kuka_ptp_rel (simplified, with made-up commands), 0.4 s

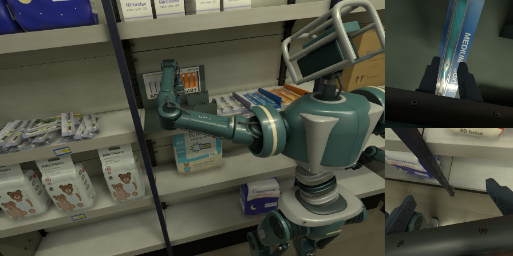R joints -55 17 28 123 63 -45 131, 223 -356 791, 60 23 -77, 35 -94 0, 110. L joints 121 69 -98 81 -84 104 12, 466 468 1200, 14 0 -99, 0 -100 0, 28. Torso joints 449. Base. Camera -506 533 1595, 87 -13 -48, -20 -98 -9

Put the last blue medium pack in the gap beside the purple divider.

R: PTP_REL {A1 0.06, A2 0.05, A3 -0.01, A4 -0.09, A5 0.04, A6 -0.01, A7 0.00}
L: PTP_REL {A1 -2.72, A2 0.23, A3 -0.74, A4 0.44, A5 -0.13, A6 -1.60, A7 0.06}
